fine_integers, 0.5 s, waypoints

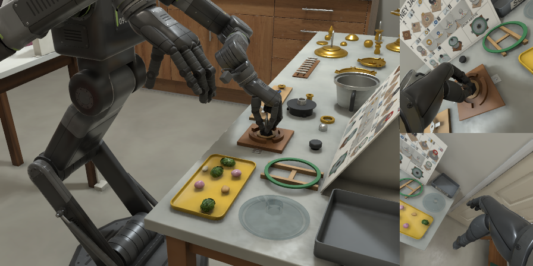R 424 -379 320, 0 0 -100, 100 0 0, 96, tips 15 -12 123, 21 106 124, 4 106 125, -13 107 122, -28 104 102. L 444 73 40, 3 -1 -100, -100 -7 -3, 0, tips 15 -38 124, 24 -52 125, 6 -53 125, -10 -42 56, -22 -42 50. Base. Camera 766 -984 584, -40 80 -46, 90 44 -3
42396,-37945,31978,-22185,-22219,24,9600,1494,-1203,12306,2112,10564,12424,394,10632,12533,-1255,10668,12163,-2816,10435,10223,44422,7256,4048,-22852,21353,-484,2,1505,-3757,12395,2359,-5241,12530,594,-5278,12501,-996,-4234,5579,-2207,-4177,5043,0,0,0

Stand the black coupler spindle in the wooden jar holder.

42383,-37942,31980,-22182,-22216,24,9600,1492,-1200,12307,2112,10562,12425,393,10631,12533,-1256,10666,12164,-2816,10434,10224,44466,7219,4767,-22857,21354,-478,4212,1509,-1747,12428,2398,-7609,12542,599,-7660,12474,-989,-4075,6183,-2128,-3879,5914,2,-11,-1
